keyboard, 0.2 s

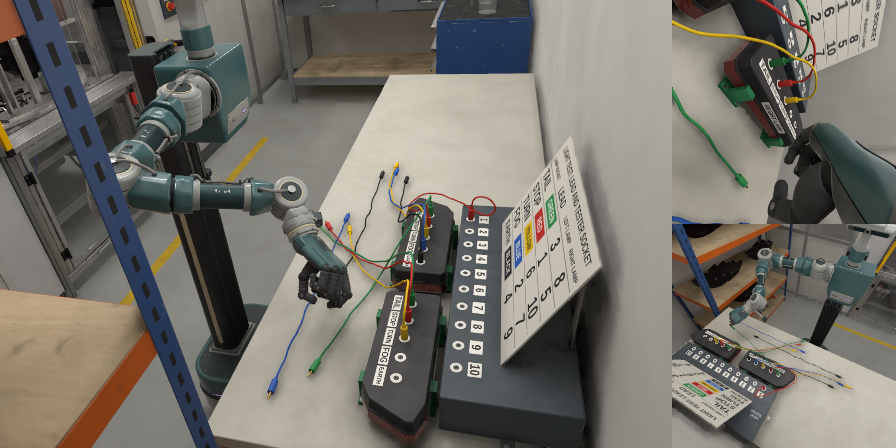R -96 681 740, -26 78 -57, 90 -3 -44, 11, tips 17 28 106, 17 66 107, 7 43 74, -10 40 66, -22 39 59. Base. Camera 788, -5 55 83, 100 10 0

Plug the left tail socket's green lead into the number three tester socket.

> a13 f26 s33 k4 j3 x1
